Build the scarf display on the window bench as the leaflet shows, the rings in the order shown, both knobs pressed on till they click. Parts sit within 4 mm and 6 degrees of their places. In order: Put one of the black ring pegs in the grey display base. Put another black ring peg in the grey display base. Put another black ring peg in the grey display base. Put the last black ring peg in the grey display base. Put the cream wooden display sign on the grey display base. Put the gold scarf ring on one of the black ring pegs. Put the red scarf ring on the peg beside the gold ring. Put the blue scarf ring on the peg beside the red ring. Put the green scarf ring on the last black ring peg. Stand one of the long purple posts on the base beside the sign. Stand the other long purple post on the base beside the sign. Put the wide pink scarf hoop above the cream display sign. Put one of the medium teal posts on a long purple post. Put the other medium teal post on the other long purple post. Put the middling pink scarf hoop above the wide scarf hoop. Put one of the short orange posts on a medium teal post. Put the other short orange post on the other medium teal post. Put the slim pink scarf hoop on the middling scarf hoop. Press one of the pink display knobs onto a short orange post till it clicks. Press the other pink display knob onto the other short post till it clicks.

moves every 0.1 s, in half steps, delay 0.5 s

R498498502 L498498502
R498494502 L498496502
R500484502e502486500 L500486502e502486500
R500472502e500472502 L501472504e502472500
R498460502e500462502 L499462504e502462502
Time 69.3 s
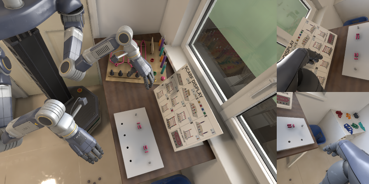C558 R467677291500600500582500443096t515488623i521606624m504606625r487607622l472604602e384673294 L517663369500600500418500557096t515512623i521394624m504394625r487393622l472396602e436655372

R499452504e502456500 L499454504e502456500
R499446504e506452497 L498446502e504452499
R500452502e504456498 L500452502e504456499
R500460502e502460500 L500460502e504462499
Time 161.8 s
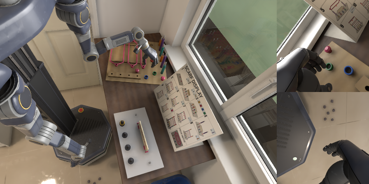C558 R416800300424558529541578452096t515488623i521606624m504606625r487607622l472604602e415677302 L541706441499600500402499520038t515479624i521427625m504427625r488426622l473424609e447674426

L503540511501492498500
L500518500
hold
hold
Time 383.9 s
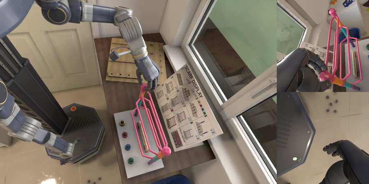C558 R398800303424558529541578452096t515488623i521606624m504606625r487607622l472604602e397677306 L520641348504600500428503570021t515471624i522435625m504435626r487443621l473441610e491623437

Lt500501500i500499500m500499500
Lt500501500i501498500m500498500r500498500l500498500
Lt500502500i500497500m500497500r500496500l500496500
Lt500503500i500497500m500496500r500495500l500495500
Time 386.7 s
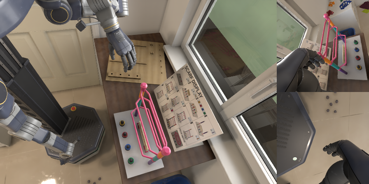C558 R398800303424558529541578452096t515488623i521606624m504606625r487607622l472604602e397677307 L492628365504600500428503570070t515496624i521411626m504411625r487410622l472408608e485618449

hold
hold
hold
hold
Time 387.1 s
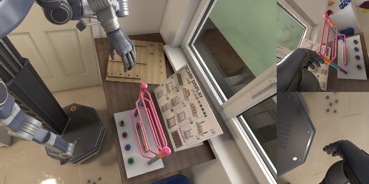C558 R398800303424558529541578452096t515488623i521606624m504606625r487607622l472604602e397677307 L492628365504600500428503570070t515496624i521411626m504411625r487410622l472408608e485618449

hold
hold
hold
hold
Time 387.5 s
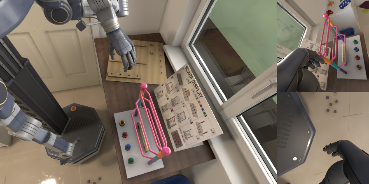C558 R398800303424558529541578452096t515488623i521606624m504606625r487607622l472604602e397677307 L492628365504600500428503570070t515496624i521411626m504411625r487410622l472408608e485618449

hold
hold
hold
hold
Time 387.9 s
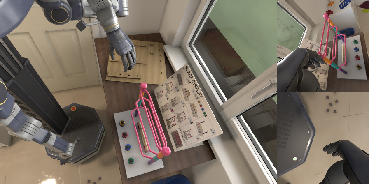C558 R398800303424558529541578452096t515488623i521606624m504606625r487607622l472604602e397677307 L492628365504600500428503570070t515496624i521411626m504411625r487410622l472408608e485618449

done
